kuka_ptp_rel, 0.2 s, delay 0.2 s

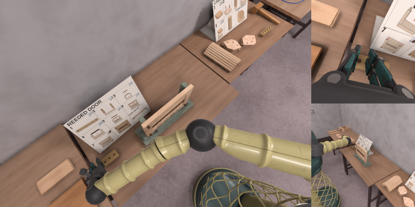R joints 75 -1 78 53 46 69 92, 977 135 81, 55 -23 -80, -38 -93 1, 24. Torso joints 770. Base. Camera 660 -18 952, 19 -34 -92, -90 -44 -3

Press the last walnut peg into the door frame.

PTP_REL {A1 -0.03, A2 0.03, A3 0.02, A4 0.01, A5 -0.07, A6 -0.11, A7 0.17}
